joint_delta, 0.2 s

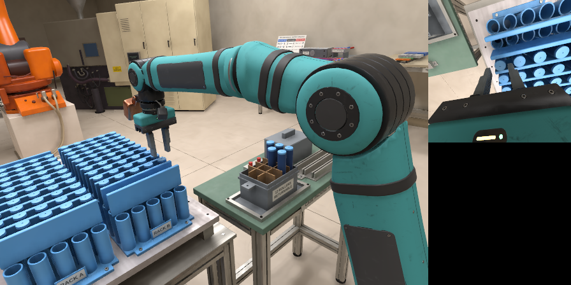R joints 22 12 83 0 85 1, 728 -269 197, 0 0 -100, 39 92 0, 36. Camera 211 358 536, 43 -82 -38, -90 -44 -8

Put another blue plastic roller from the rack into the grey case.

R500500513501486501500
